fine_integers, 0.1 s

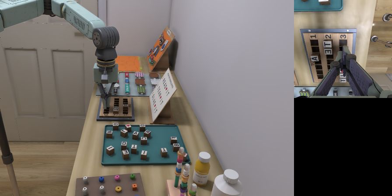R 572 216 47, 0 1 -100, -93 -37 0, 0. Base. Camera 942 -554 493, -24 86 -44, 95 30 6
57198,21578,4659,-25944,17580,118,0,0,0,0

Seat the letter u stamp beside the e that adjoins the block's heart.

57480,21295,5459,-26631,16720,14,1800,-1,-6,1
